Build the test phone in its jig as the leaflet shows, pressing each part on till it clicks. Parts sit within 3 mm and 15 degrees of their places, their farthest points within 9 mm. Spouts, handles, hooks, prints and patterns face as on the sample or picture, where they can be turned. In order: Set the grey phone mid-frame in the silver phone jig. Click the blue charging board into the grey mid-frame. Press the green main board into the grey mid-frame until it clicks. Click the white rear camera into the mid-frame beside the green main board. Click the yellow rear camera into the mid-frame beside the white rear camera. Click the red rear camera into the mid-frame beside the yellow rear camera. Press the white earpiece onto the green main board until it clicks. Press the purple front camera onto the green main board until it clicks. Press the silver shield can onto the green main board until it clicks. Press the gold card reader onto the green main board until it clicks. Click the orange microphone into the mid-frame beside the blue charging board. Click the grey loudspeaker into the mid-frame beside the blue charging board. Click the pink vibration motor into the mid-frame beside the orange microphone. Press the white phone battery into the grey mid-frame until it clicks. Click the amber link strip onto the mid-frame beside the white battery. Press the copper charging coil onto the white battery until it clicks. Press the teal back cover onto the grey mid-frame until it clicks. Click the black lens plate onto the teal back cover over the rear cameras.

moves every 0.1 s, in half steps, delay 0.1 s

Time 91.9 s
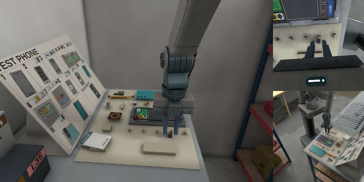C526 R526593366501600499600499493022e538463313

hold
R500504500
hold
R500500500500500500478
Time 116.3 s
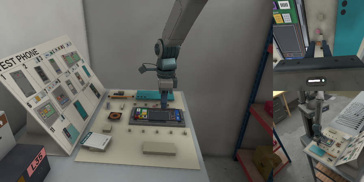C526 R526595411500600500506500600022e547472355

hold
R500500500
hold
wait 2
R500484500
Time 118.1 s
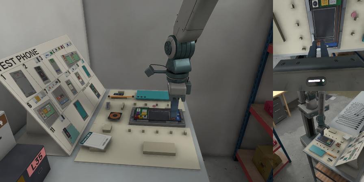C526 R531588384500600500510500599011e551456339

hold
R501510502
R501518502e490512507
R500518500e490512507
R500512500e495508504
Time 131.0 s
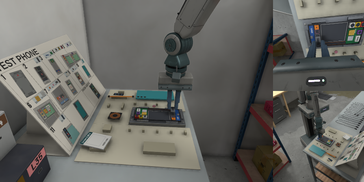C526 R532587395500600500400500510014e565456358

R500500500
R501498502498500501500
hold
R500500500
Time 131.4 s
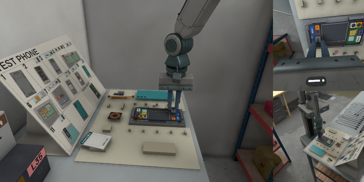C526 R533587395500600499400500510014e566456358

hold
R500506500
R500516500
R500522500
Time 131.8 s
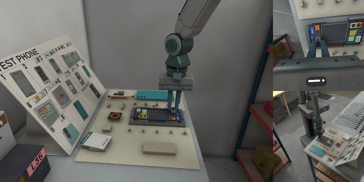C526 R533588395500600499400500510014e566456359

R500522500
R500518500
R500518500
R500520500
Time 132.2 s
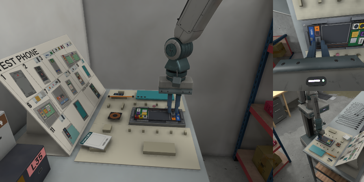C526 R532591395500600499400500510014e565458360

R500520500
R500514500
R500504500
R500500500500500500510
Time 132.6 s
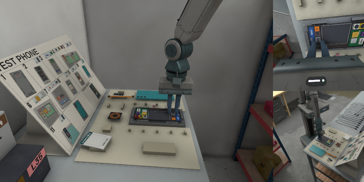C526 R532591395500600499400500510014e564459360

R500500500500500500505
hold
hold
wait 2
R500486500
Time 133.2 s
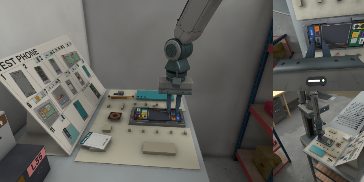C526 R532591395500600499400500510019e565458360

R498476501500502500500
R493472508500516500500
R485480516500530500508
R475488529500538500500
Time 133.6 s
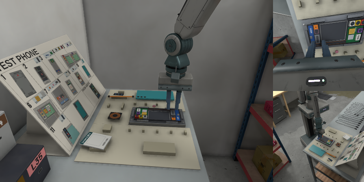C526 R532587396500600499401500516019e566456359

R467492535500540500500
R460496543500542500500
R458498547500542500500
R458502547500540500500
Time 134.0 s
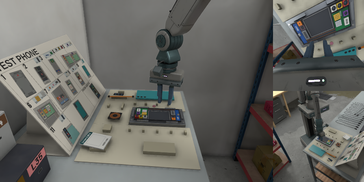C526 R525586403500600499410500543027e562459358

R461504542500540500500
R470510533500536500500e468536501
R478512524500532500500e473530501
R488510514500520500500
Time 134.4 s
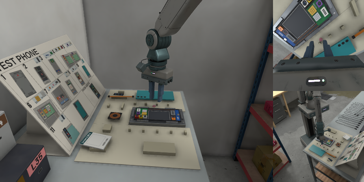C526 R518587411500600499424501565027e556467360

hold
hold
hold
R500506500502508499496
R503514500502518499500
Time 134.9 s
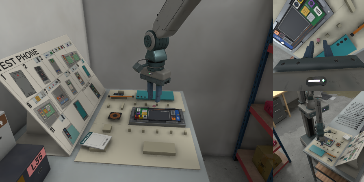C526 R517588412500600499429501570027e554469360

R503524500500520500500
R503530500500514500500
R500530500500508500500
R500522500
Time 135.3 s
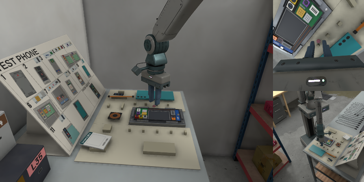C526 R517592413500600499437501577023e552472360

hold
hold
R500500500
R499500498500500500477
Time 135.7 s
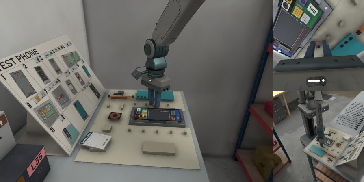C526 R517595413500600499438501578023e551474361

hold
hold
hold
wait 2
R500484500
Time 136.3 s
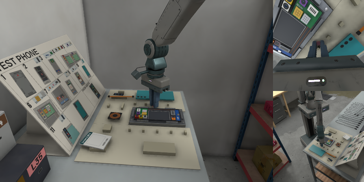C526 R517595412500600499438501578011e551474361

R503466498500502500500
R511454484500514500500
R522456463500528500500
R534472439500536500500
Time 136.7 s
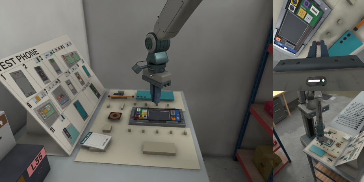C526 R518588411500600499443501582011e553469359

R542488423500538500500
R547500417500540500500
R547502419500540500500
R538506434500536500500
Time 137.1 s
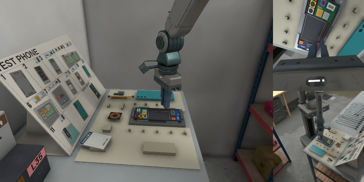C526 R527586396500600500467500594011e555459350

R527512452498530501500
R515510476497518500500
R506504491499508498500
R500500500
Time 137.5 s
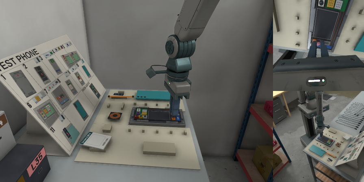C526 R532587387500600499484501599011e556455346

hold
hold
hold
R500508500
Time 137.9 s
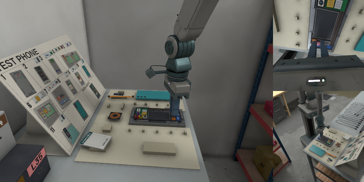C526 R532588387500600500484500599011e555455345

R501516502
R501516502
R500510500
Re496504498
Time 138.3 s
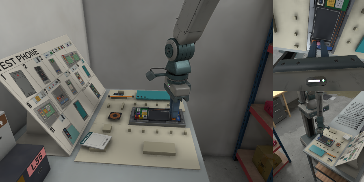C526 R532590388500600500484501599011e555457346

R500502500500500500510
R500500500500500500505
hold
hold
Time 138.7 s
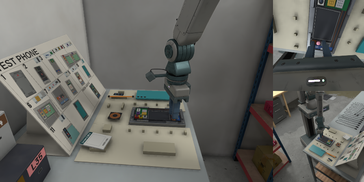C526 R532590388500600500484500599016e554457346

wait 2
R500496500
R502494499
R499494496
R498498491
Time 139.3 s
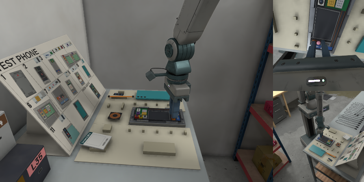C526 R532590387500600500484500599016e554457346

hold
R499500496
hold
R500500500498500501484
hold
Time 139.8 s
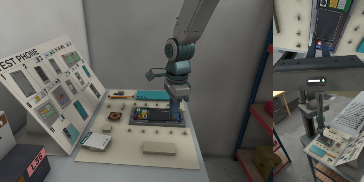C526 R531589386500600500484500599016e554456345

hold
hold
hold
hold
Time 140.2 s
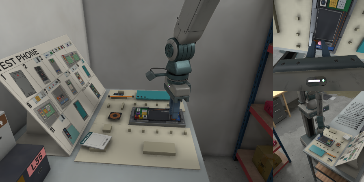C526 R531589386500600499484501599016e555456346

hold
hold
R500504500
R500510500
R500516500
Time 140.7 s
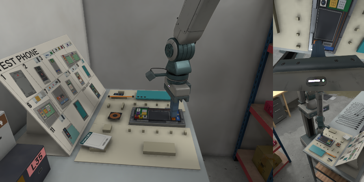C526 R531590386500600499484501599000e555456346

R500518500
R500520500
hold
hold
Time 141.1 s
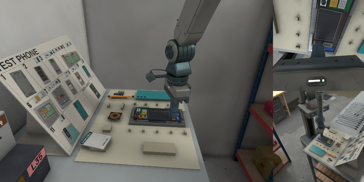C526 R531591386500600499484501599000e554457347

hold
R500500500
R496482498
R477472490500504500500
R456470478500510500540
R427480467500516500540e463506448
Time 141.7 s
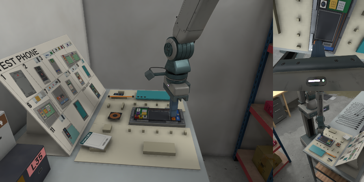C526 R530588386500600499485501599000e555456344

R407486460500520500540
R394490453502522499532
R394492453502524499500
R394494453500522500500
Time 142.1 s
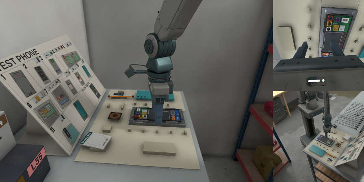C526 R513585378500600499498501600072e546458333

R397496453498522501500
R397500453500522500500
R395504454501522502500
R394510453501522502500
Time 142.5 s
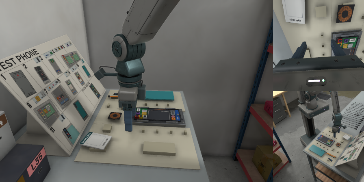C526 R492584369501600499513501599072e538465324

R399512456500522500500
R418512465500518500500
R442510474500512500500
R472506486500506503500
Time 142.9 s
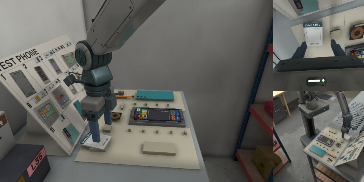C526 R473586360501600500528500596072e530476317

R489502496
hold
R501500502500500500500
hold
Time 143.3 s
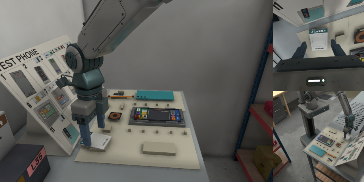C526 R469587358500600500530500595072e529479316

R501508502500500500496
R500520503
R500526503
R500522500e494514499
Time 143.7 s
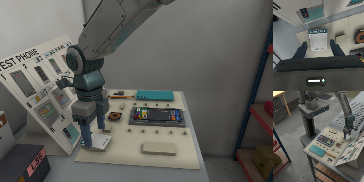C526 R469589359500600500531500595068e528480317

R500512500e495510496
Re498506497
hold
R501500502
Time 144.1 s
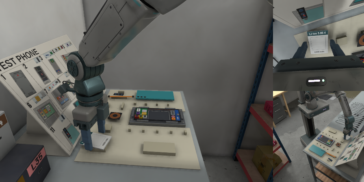C526 R469592359500600500530500595068e527482317

R501500502498500501479
hold
R500500500
hold
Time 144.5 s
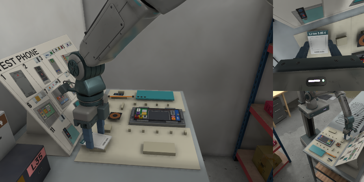C526 R469592359500600499530501595057e528482317

hold
hold
R500486500
R504472502
R518468511500498500500
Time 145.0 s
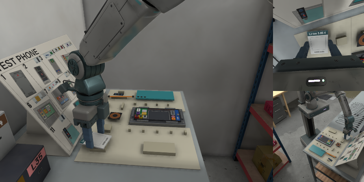C526 R469590359500600499530501595057e528482317

R538474524502496499500
R560484540502494499500
R576488550500492500500
R586492553500490500500
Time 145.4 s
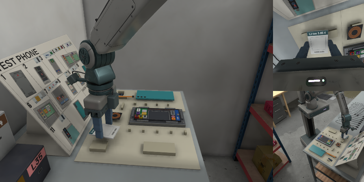C526 R478586364500600500527500596057e531475319

R587492555500490500500
R584494554500490500500e528468534
R585498556499490498500
R584502554500490497500
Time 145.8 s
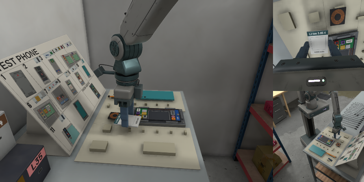C526 R494584375499600499520501598057e538467326

R587506555502490499500
R586506553500490500500
R583508553500490500500
R565510543500492500500
